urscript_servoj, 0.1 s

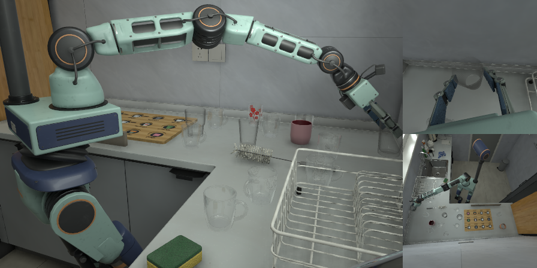R joints 22 78 -38 39 47 26 -11, 755 -515 159, 54 -47 -70, -66 -75 0, 73. Torso joints 380. Base. Camera -272 -868 447, 61 73 -31, 76 -65 -1
servoj([0.3848, 1.3586, -0.6607, 0.6812, 0.8285, 0.4580, -0.1867])
rq_move(121)
set_torso([0.380])
set_base([0.000, 0.000, 0.0000])

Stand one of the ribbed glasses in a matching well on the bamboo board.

servoj([0.2920, 1.1860, -0.5999, 0.9667, 0.9077, 0.3736, -0.3768])
rq_move(149)
set_base([0.000, 0.000, 0.0001])
